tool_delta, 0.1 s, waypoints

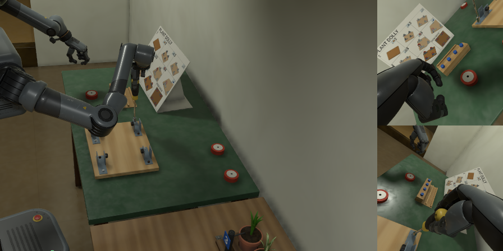R -139 983 1660, -5 100 0, -16 0 99, 24, tips 21 27 126, 25 66 126, 6 67 121, -14 43 56. L -443 1076 1963, 0 100 1, -100 0 -2, 8, tips 17 -29 107, 25 -64 109, 6 -44 75, -13 -40 67. Base. Camera 2022, 5 58 81, 100 -9 0

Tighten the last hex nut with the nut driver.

R501504503498500535484t504542482i498476491m500482491r500500500 L498500501500500498501t500501500i500500500m500500499r500500500 B500500500
